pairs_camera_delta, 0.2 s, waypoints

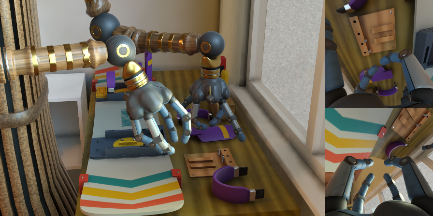R 24 93 1238, 47 84 26, 87 -39 -31, 51, tips 0 -35 179, 35 0 179, 0 35 179, -35 0 179. L 151 65 1519, 0 92 38, -77 25 -59, 15, tips 0 17 163, 146 0 158, 0 -17 163, -146 0 158. Base. Camera 743, -1 -92 -38

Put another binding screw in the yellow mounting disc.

R: position x=+0 y=+0 z=+0 rotation rx=+0.5 ry=+0.2 rz=-0.3 grip=-1 thumb thumb_x=+0 thumb_y=+0 thumb_z=+0 index index_x=+0 index_y=+0 index_z=+0 middle middle_x=+0 middle_y=+0 middle_z=+0 ring ring_x=+0 ring_y=+0 ring_z=+0 | L: position x=+34 y=+45 z=+18 rotation rx=-0.1 ry=-4.9 rz=-2.9 grip=-1 thumb thumb_x=+0 thumb_y=+0 thumb_z=+0 index index_x=+0 index_y=+0 index_z=+0 middle middle_x=+0 middle_y=+0 middle_z=+0 ring ring_x=+1 ring_y=+0 ring_z=+0 | base forward=+0 left=-1 turn_left=+0.0
